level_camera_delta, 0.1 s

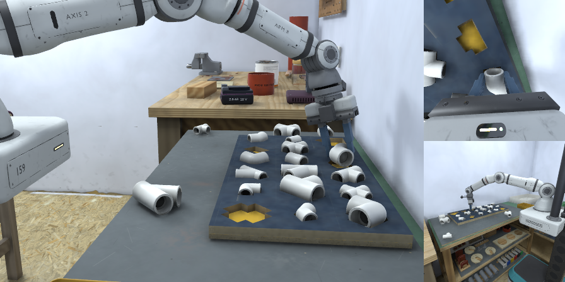R 300 283 1048, 23 97 -13, 84 -26 -48, 41. Base. Camera 349, 0 24 97, 100 1 0

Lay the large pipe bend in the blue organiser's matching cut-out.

R500504500500500500490 B500500500
